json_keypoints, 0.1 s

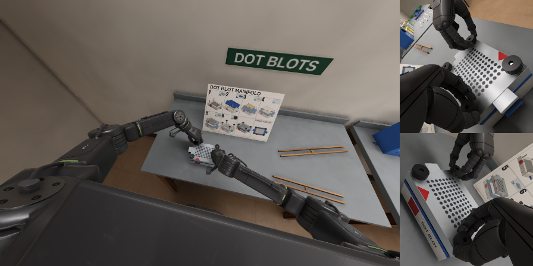R 401 -1 78, 0 0 -100, 91 40 0, 17, tips 12 25 105, 20 54 105, 6 56 105, -8 34 49, -18 33 44. L 484 127 78, 0 0 -100, 11 99 1, 16, tips 13 -26 104, 20 -53 105, 5 -56 105, -8 -34 50, -17 -33 45. Base. Camera 121 17 748, 54 12 -83, 22 -98 0
{"right": {"points": [401.6, -1.4, 197.8, 384.2, -8.4, 77.9, 418.1, 6.6, 77.8], "thumb": [12.3, 25.2, 104.5], "index": [20.0, 53.7, 105.2], "middle": [5.7, 56.1, 105.2], "ring": [-8.2, 33.6, 48.9], "little": [-17.8, 32.8, 44.1]}, "left": {"points": [483.8, 126.5, 198.0, 486.2, 145.0, 78.1, 482.3, 109.1, 78.0], "thumb": [13.4, -25.9, 104.0], "index": [20.3, -52.9, 105.3], "middle": [5.4, -56.4, 104.8], "ring": [-7.9, -33.6, 50.0], "little": [-17.4, -32.6, 45.1]}, "base": [0.0, 0.0, 0.000]}

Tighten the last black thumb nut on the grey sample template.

{"right": {"points": [401.6, -1.4, 198.1, 390.9, -3.9, 78.0, 413.0, -0.1, 78.1], "thumb": [13.0, 37.2, 101.0], "index": [19.3, 49.8, 103.8], "middle": [5.3, 50.2, 103.2], "ring": [-8.2, 34.5, 48.1], "little": [-17.8, 33.9, 43.2]}, "left": {"points": [484.7, 125.6, 198.0, 488.5, 135.4, 78.0, 481.1, 115.6, 78.0], "thumb": [13.7, -35.9, 101.1], "index": [19.4, -48.2, 103.8], "middle": [5.5, -52.9, 103.3], "ring": [-8.0, -34.1, 48.5], "little": [-17.1, -32.5, 44.4]}, "base": [0.0, -0.1, 0.000]}
